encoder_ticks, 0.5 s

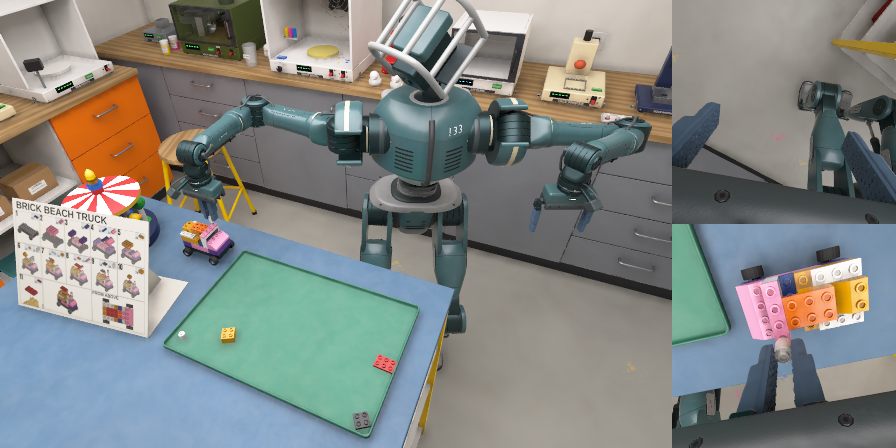R joints 88 121 -84 104 -88 94 5, 189 -613 132, 0 -1 -100, -37 -93 1, 14. L joints 133 96 -119 144 -81 102 -130, 249 328 148, 0 1 -100, 0 -100 -1, 110. Torso joints 385. Base. Camera 1112 -154 906, -75 -8 -66, -6 100 -5
3053,3421,1093,3227,1041,3122,2100,14,3562,3142,697,3689,1122,3206,569,110,385,0,0,2048

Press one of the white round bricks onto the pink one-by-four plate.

3053,3426,1071,3231,1042,3096,2099,0,3561,3142,696,3688,1122,3205,569,110,385,0,0,2048
